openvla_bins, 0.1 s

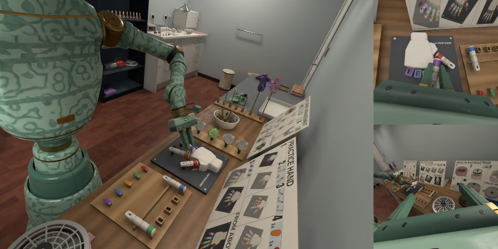R -435 17 227, 92 24 31, 15 51 -85, 110. L 12 84 782, 29 95 8, -72 27 -64, 17. Base. Camera 572, 18 -83 -53

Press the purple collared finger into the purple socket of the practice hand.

128 128 128 128 128 128 255 133 119 142 126 132 131 0 128 128 128
